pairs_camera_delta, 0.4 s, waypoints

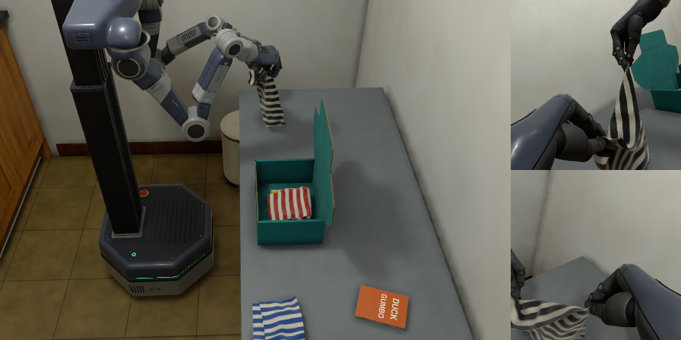R 43 -338 1740, 12 47 87, 90 -42 10, 0, tips 12 47 124, 23 49 125, 3 52 127, -12 49 120, -27 49 110. L 0 -376 1912, 34 93 13, -77 19 61, 0, tips 14 -38 125, 21 -51 126, 4 -49 126, -13 -47 122, -28 -49 109. Base. Camera 2044, 0 -72 -69

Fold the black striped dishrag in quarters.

R: position x=-7 y=+9 z=+1 rotation rx=+1.6 ry=+1.2 rz=+2.9 grip=+1 thumb thumb_x=+5 thumb_y=+16 thumb_z=-7 index index_x=-3 index_y=-11 index_z=-4 middle middle_x=+1 middle_y=-8 middle_z=-4 ring ring_x=+0 ring_y=+0 ring_z=+0 little little_x=+0 little_y=+0 little_z=+0 | L: position x=+4 y=-21 z=-8 rotation rx=-0.5 ry=-4.4 rz=+2.8 thumb thumb_x=+3 thumb_y=-22 thumb_z=-8 index index_x=-1 index_y=+13 index_z=-6 middle middle_x=+0 middle_y=+6 middle_z=-3 little little_x=+0 little_y=+0 little_z=+0 | base forward=+0 left=+0 turn_left=+0.0
